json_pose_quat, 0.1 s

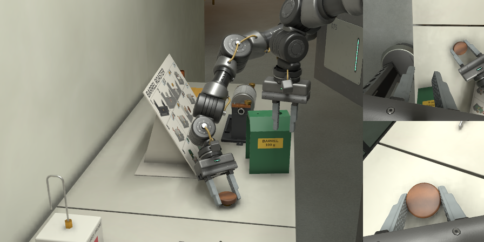R 564 192 19, -15 69 -71, 98 21 0, 51. L 434 254 248, 0 0 -100, 80 -61 0, 31. Base. Camera 954 1353 754, -21 -90 -38, -97 23 -3
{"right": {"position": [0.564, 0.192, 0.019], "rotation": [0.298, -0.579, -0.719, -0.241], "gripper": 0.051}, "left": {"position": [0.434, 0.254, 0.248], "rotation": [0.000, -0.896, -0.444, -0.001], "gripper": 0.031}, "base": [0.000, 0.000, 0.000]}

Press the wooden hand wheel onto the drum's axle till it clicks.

{"right": {"position": [0.565, 0.191, 0.026], "rotation": [0.297, -0.579, -0.719, -0.242], "gripper": 0.041}, "left": {"rotation": [0.000, -0.896, -0.444, -0.002]}}
